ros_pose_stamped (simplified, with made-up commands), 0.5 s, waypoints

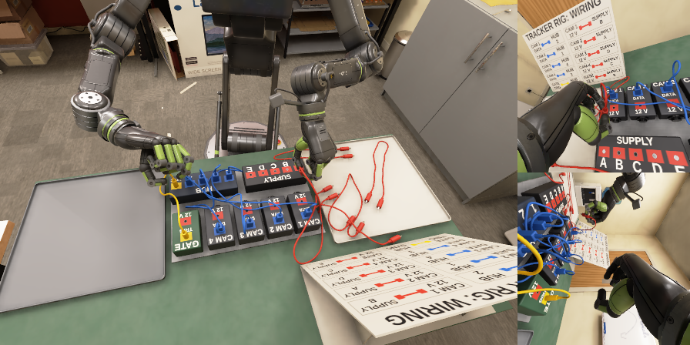R 688 -102 192, 76 40 -51, -25 91 33, 11, tips 17 29 106, 17 66 108, 6 44 74, -10 40 66, -21 39 60. L 589 184 123, 17 -18 -97, -80 -60 -3, 2, tips 18 -33 106, 19 -56 109, 7 -45 63, -10 -43 56, -22 -42 51. Base. Camera 940 67 625, -57 1 -82, -5 100 5
right_pose: {position: {x: 0.6877, y: -0.1018, z: 0.1918}, orientation: {x: -0.037, y: 0.869, z: 0.209, w: 0.447}}
right_gripper: {position: 0.0112}
right_thumb: {thumb_x: 0.0173, thumb_y: 0.0285, thumb_z: 0.1062}
right_index: {index_x: 0.0174, index_y: 0.0659, index_z: 0.1077}
right_middle: {middle_x: 0.0061, middle_y: 0.0435, middle_z: 0.0737}
right_ring: {ring_x: -0.0099, ring_y: 0.0401, ring_z: 0.0658}
right_little: {little_x: -0.0211, little_y: 0.0394, little_z: 0.0597}
left_pose: {position: {x: 0.5887, y: 0.1838, z: 0.1226}, orientation: {x: 0.886, y: -0.446, z: 0.120, w: 0.043}}
left_gripper: {position: 0.0023}
left_thumb: {thumb_x: 0.0182, thumb_y: -0.0330, thumb_z: 0.1065}
left_index: {index_x: 0.0194, index_y: -0.0560, index_z: 0.1089}
left_middle: {middle_x: 0.0066, middle_y: -0.0446, middle_z: 0.0631}
left_ring: {ring_x: -0.0101, ring_y: -0.0429, ring_z: 0.0559}
left_little: {little_x: -0.0220, little_y: -0.0417, little_z: 0.0508}
base: {forward: 0.0000, left: 0.0000, turn_left: 0.000}

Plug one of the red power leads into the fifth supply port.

right_pose: {position: {x: 0.6876, y: -0.1023, z: 0.1918}, orientation: {x: -0.037, y: 0.869, z: 0.209, w: 0.447}}
right_gripper: {position: 0.0113}
right_thumb: {thumb_x: 0.0172, thumb_y: 0.0287, thumb_z: 0.1062}
right_index: {index_x: 0.0173, index_y: 0.0658, index_z: 0.1076}
right_middle: {middle_x: 0.0057, middle_y: 0.0439, middle_z: 0.0733}
right_little: {little_x: -0.0208, little_y: 0.0394, little_z: 0.0598}
left_pose: {position: {x: 0.5735, y: 0.0827, z: 0.1158}, orientation: {x: 0.906, y: -0.330, z: 0.254, w: 0.074}}
left_gripper: {position: 0.0000}
left_thumb: {thumb_x: 0.0182, thumb_y: -0.0359, thumb_z: 0.1038}
left_index: {index_x: 0.0204, index_y: -0.0480, index_z: 0.1039}
left_middle: {middle_x: 0.0066, middle_y: -0.0447, middle_z: 0.0631}
left_ring: {ring_x: -0.0102, ring_y: -0.0432, ring_z: 0.0558}
left_little: {little_x: -0.0216, little_y: -0.0418, little_z: 0.0507}
base: {forward: -0.0001, left: 0.0000, turn_left: 0.000}
